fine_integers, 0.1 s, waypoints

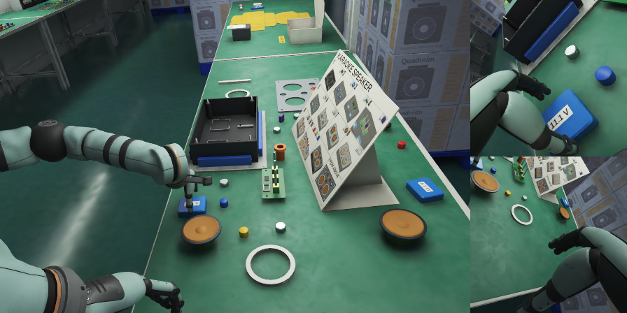R 494 -228 240, 0 0 -100, 94 34 0, 81, tips 13 -10 103, 18 89 104, 3 90 105. L 659 219 37, 0 0 -100, -37 -93 0, 72, tips 13 1 104, 18 -83 106, 4 -84 105. Base. Camera 547 -495 612, 27 80 -54, 92 -37 -9
49414,-22829,24038,-17982,-25741,-53,8060,1272,-1039,10329,1782,8902,10427,340,8965,10527,65856,21910,3710,-30845,5936,-16,7205,1296,103,10447,1772,-8296,10584,352,-8427,10519,0,0,0

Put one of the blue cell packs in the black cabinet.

49455,-22845,24026,-18037,-25854,-41,8060,1258,-1031,10331,1784,8896,10429,337,8960,10529,65782,22090,1354,-30852,5899,-16,6067,1294,-639,10448,1772,-7996,10484,353,-7792,10519,0,2,1
